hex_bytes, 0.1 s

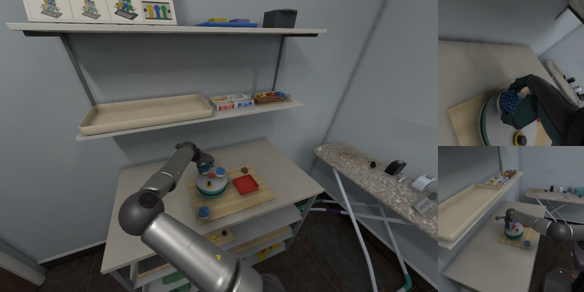R -79 617 665, 1 100 0, 60 -1 80, 48, tips 15 15 124, 24 78 125, 6 79 125, -10 43 56, -22 42 51. Base. Camera 740, 0 57 82, 100 0 0

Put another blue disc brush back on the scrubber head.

800800800800800800A71800800800800800800800800800800800800800800800800800800
